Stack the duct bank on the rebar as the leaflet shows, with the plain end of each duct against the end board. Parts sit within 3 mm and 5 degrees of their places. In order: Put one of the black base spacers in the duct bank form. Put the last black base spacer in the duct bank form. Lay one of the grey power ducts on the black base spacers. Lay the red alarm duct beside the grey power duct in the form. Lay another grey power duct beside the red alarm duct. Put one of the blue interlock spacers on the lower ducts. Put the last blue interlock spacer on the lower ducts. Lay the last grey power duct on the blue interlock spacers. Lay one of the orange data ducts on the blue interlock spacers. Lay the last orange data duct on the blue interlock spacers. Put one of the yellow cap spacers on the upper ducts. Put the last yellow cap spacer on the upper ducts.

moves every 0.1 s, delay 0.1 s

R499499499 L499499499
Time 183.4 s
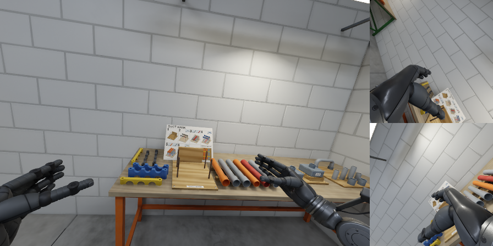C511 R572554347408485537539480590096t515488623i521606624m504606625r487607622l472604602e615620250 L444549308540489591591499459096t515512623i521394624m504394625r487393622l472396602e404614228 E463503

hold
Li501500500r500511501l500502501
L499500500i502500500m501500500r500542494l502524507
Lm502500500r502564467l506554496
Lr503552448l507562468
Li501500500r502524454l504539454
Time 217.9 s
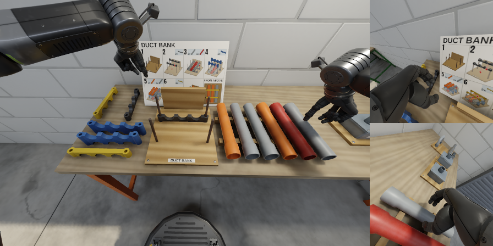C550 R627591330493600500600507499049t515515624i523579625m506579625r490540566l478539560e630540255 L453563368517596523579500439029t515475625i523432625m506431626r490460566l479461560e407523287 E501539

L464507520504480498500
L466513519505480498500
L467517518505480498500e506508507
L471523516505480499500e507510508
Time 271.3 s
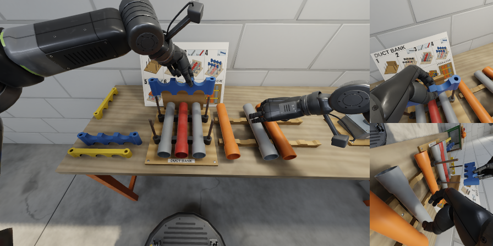C549 R577592331510582557401512501049t515515625i524579626m506579625r490540566l479539560e636555241 L505560346543590500499500400013t514468626i521440626m504440625r490460566l479461560e411528291 E501539

L499505500495501501500
L500506500495501501500
L500508500
L499510499499500501500
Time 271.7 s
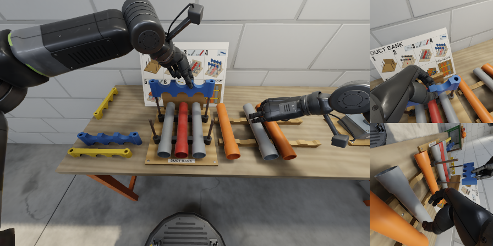C549 R577592331510581557401512501049t515515625i524579626m506579625r490540566l479539560e636555241 L505562346542590493497494400013t514468626i521440626m504440625r490460566l479461560e412530292 E501539

L498516499
L499524499e499507502
L499532499
L499537499
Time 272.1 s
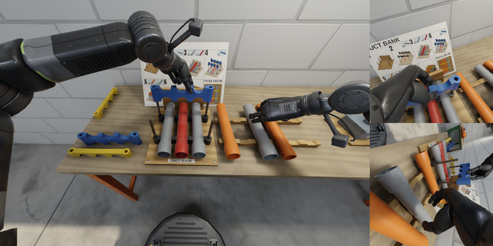C549 R577592331510581557401512501049t515515625i524579626m506579625r490540566l479539560e636555241 L505569346542591492497493400013t514468626i521440626m504440625r490460566l479461560e412532293 E501539

L498538499
L499537499
L499527499
L499518498
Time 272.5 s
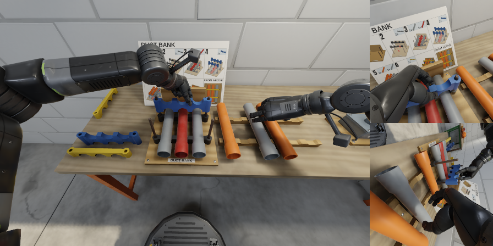C550 R577591331510581557401512501049t515515625i524579626m506579625r490540566l479539560e636555241 L505584346542591493497493400013t514468626i521440626m504440625r490460566l479461560e410539294 E501539

L499510499
L499507499e500501500
hold
hold
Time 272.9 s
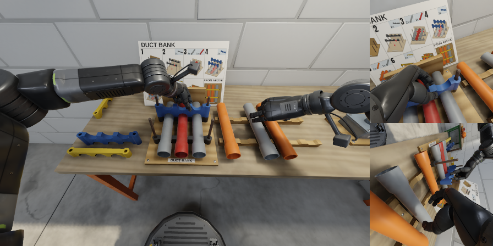C550 R577591331510582557401512501049t515515625i524579626m506579625r490540566l479539560e636555241 L505590346542591492497493400013t514468626i521440626m504440625r490460566l479461560e410542294 E501539

hold
hold
Lt499495498i500506498m500500501
L499500499499500500500t499498499i500502499m500500501
Lt500501500i500499500m500499500
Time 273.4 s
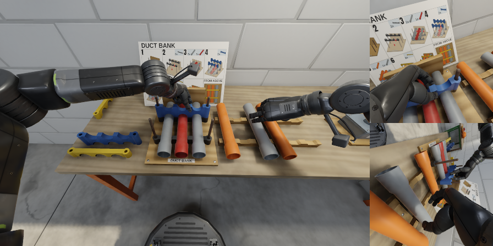C549 R577592331510582557401512501049t515515625i524579626m506579625r490540566l479539560e636555241 L505590346542591493497493400014t514469626i521440626m504439625r490460566l479461560e410541294 E501539

L499498499i500498500m500499499
L499489499t500501500i499498500m500498499
L499478499501500500500t500502500i499497500m500498500
L498463498t500506499i500495500m500495500
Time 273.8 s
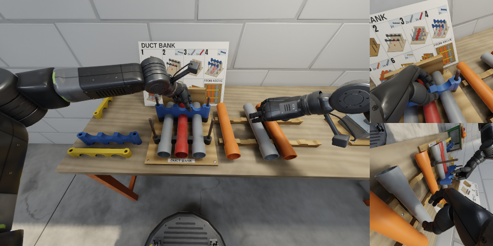C550 R577592331510582557401512501049t515515625i524579626m506579625r490540566l479539560e636555241 L505588346542591492497492400018t514470626i521438626m504437625r490460566l479461560e410541294 E501539

L496453497t500508499i501492500m501491501
L489447495501500499500t501505499i502495499m502493500e495476491
L481450492t501501499i502497499m502497500e486477486
L468462487501499499500m501501500
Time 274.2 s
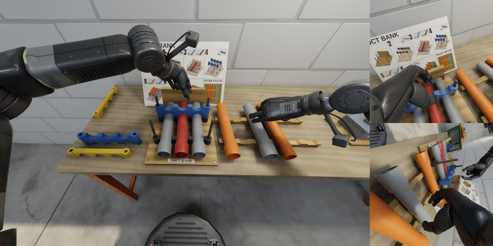C549 R577592331510581557401512501049t515515625i524579626m506579625r490540566l479539560e636555241 L502570345542590493498493400032t515477625i522431626m505429625r490460566l479461560e409534292 E501539

L457478482501499500500i501500500
L451495480501499500500
L450508480501499500500
L451517480501499499500e457517467
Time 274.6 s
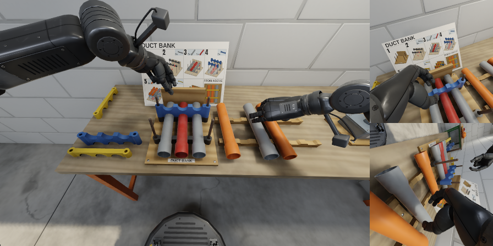C549 R577592331510581557401512501049t515515625i524579626m506579625r490540566l479539560e636555241 L484564338543590496499495400030t515476624i523431625m506431625r490460566l479461560e392533280 E501539

L452521480e460517464
L453523480501500500500
L452523480501500500500
L452523480501499500500
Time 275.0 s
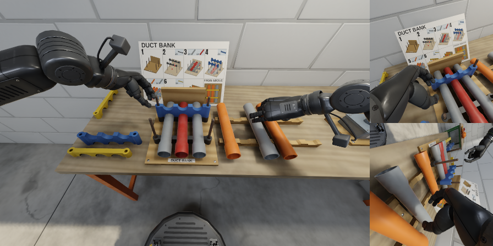C550 R577591331510581557401512501049t515515625i524579626m506579625r490540566l479539560e636555241 L465573330543590497500497400030t515476624i523431625m506431625r490460566l479461560e377541264 E501539

L453522481501499500500
L454522481501499500500i501500500
L454522481
L455522481501500500500
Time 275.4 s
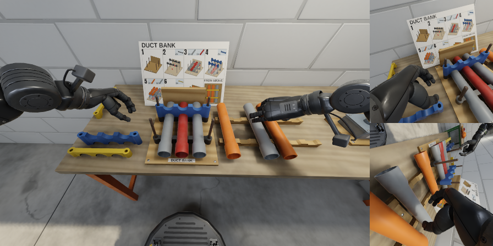C549 R577591331510581557401512501049t515515625i524579626m506579625r490540566l479539560e636555241 L446582323544590499501499400030t515476624i524431625m506431625r490460566l479461560e367549245 E501539

L459520483501500500500
L469514487
L480509491
L490504496
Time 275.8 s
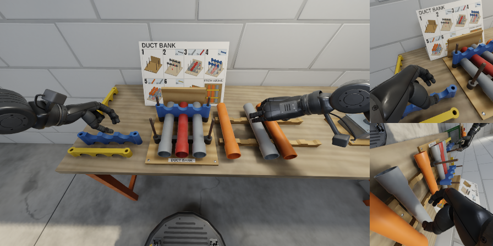C549 R577591331510581557401512501049t515515625i524579626m506579625r490540566l479539560e636555241 L434588318544590500501500400030t515476624i524431625m506431625r490460566l479461560e364553232 E501539

hold
hold
hold
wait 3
L502499500
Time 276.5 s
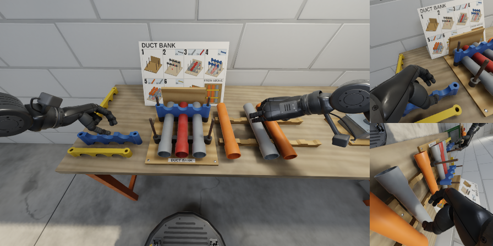C549 R577591331510581557401512501049t515515625i524579626m506579625r490540566l479539560e636555241 L432589317544590500501499400030t515476624i524431625m506431625r490460566l479461560e364554230 E501539

hold
hold
hold
L500506499
L499515499501500499500
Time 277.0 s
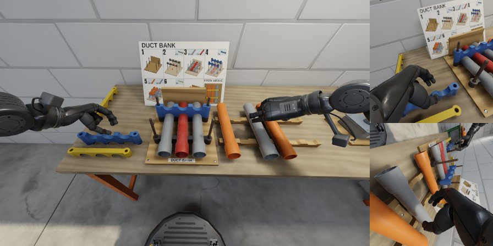C549 R577591331510581557401512501049t515515625i524579626m506579625r490540566l479539560e636555241 L433589317544590500501499400030t515476624i524431625m506431625r490460566l479461560e364554230 E501539

L499522499
L500524499
L500520499
L500516499
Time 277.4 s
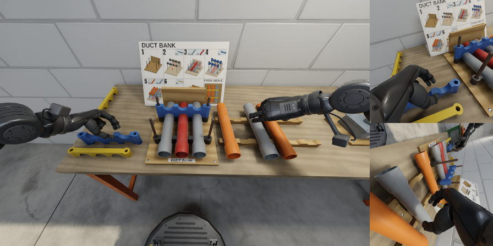C549 R577591331510581557401512501049t515515625i524579626m506579625r490540566l479539560e636555241 L433598317544590501501500400030t515476624i524431625m506431625r490460566l479461560e364555229 E501539

L500508499
L500503499
hold
hold
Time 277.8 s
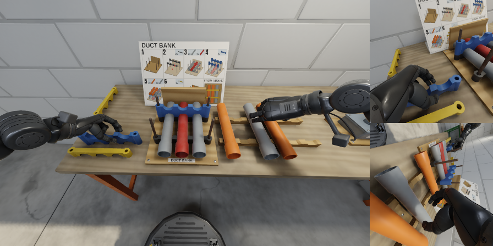C549 R577591331510581557401512501049t515515625i524579626m506579625r490540566l479539560e636555241 L433601317544590501501500400030t515476624i524431625m506431625r490460566l479461560e364555229 E501539

hold
Lt501487500i497506500m498508500
hold
Li498506500
Lt501493500i499506500m500504500
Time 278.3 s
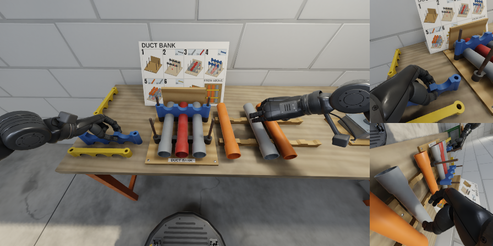C549 R577591331510581557401512501049t515515625i524579626m506579625r490540566l479539560e636555241 L433601317544590501501500400015t516466625i521436626m504436626r490460566l479461560e364555229 E501539

Lt501488498i500506500m500506499
Lt501484496m500508498
Lt501481494i500507499m500509496
Lt500483495i499508499
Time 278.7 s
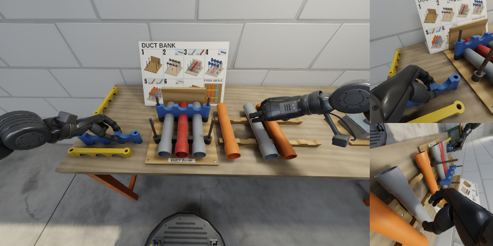C549 R577591331510581557401512501049t515515625i524579626m506579625r490540566l479539560e636555241 L433601317544590501501500400013t516465626i522436627m504437627r490460566l479461560e364555229 E501539

Lt499484495
Lt498485495m502510495
hold
hold
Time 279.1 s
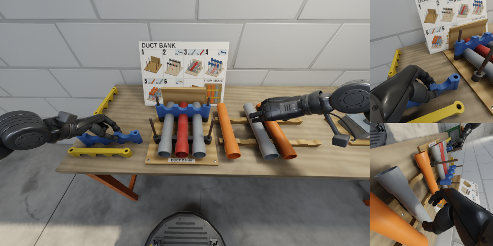C549 R577591331510581557401512501049t515515625i524579626m506579625r490540566l479539560e636555241 L433601317545590501501500400013t516466626i521438628m505438626r490460566l479461560e364555229 E501539

L500489500
L500477500
L500460500
L501449499
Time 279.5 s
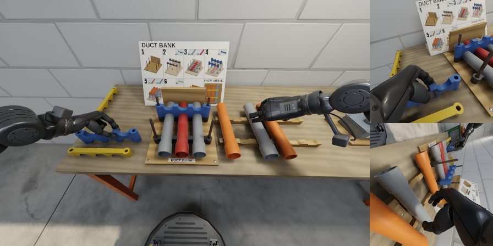C549 R577591331510581557401512501049t515515625i524579626m506579625r490540566l479539560e636555241 L433594317545590501502500400013t515466626i521438627m505438626r490460566l479461560e364554229 E501539

L504442499
L508442499
Re501500500 L516444500e504484523
L525448499
